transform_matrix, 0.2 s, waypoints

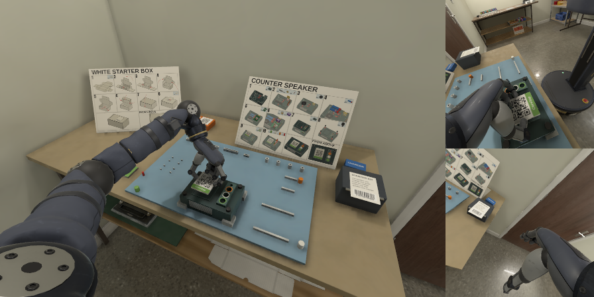R 500 -305 312, 0 0 -100, 100 0 0, 96, tips 15 -12 123, 21 106 124, 4 106 125, -13 107 122, -28 104 102. L 471 337 87, -40 -1 -92, -16 99 6, 33, tips 16 -14 109, 16 -79 110, 7 -45 63, -10 -43 56, -22 -42 51. Base. Head 33 37. Camera 123 47 559, 67 43 -60, 54 -84 0
right matrix: 0.000 1.000 0.000 0.500 1.000 0.000 0.000 -0.305 0.000 0.000 -1.000 0.312; gripper: 0.096; thumb: 0.015 -0.012 0.123; index: 0.021 0.106 0.124; middle: 0.004 0.106 0.125; ring: -0.013 0.107 0.122; little: -0.028 0.104 0.102
left matrix: -0.903 -0.157 -0.400 0.471 -0.169 0.986 -0.005 0.337 0.395 0.063 -0.916 0.087; gripper: 0.033; thumb: 0.016 -0.014 0.109; index: 0.016 -0.079 0.110; middle: 0.007 -0.045 0.063; ring: -0.010 -0.043 0.056; little: -0.022 -0.042 0.051
base: 0.000 0.000 0.000
head: 0.575 0.645

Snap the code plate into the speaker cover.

right matrix: 0.000 1.000 0.000 0.500 1.000 0.000 0.000 -0.304 0.000 0.000 -1.000 0.312
left matrix: -0.903 -0.154 -0.400 0.470 -0.166 0.986 -0.005 0.337 0.396 0.061 -0.916 0.074; gripper: 0.018; thumb: 0.016 -0.025 0.107; index: 0.017 -0.069 0.107; middle: 0.007 -0.045 0.064; ring: -0.010 -0.043 0.055
base: 0.000 0.000 -0.001
head: 0.573 0.645
